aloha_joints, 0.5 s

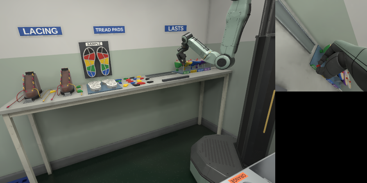R joints 28 0 128 -30 -93 2, 407 -302 945, -25 -28 -93, 66 -75 5, 0, tips 19 41 148, 22 69 150, 8 53 83, -13 49 74. Torso joints 671. Base. Camera 292 1085 1111, 38 -87 -31, -92 -38 -7
[0.496, -0.001, 2.235, -0.527, -1.622, 0.038, 0.00, 0.019, 0.041, 0.148, 0.022, 0.069, 0.150, 0.008, 0.053, 0.083, -0.013, 0.049, 0.074, 0.671, 0.000, 0.000, 0.000]

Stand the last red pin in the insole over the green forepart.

[0.734, 0.216, 2.098, -0.339, -1.597, -0.200, 0.00, 0.020, 0.045, 0.147, 0.021, 0.066, 0.149, 0.008, 0.053, 0.083, -0.013, 0.049, 0.074, 0.671, 0.000, 0.000, 0.000]
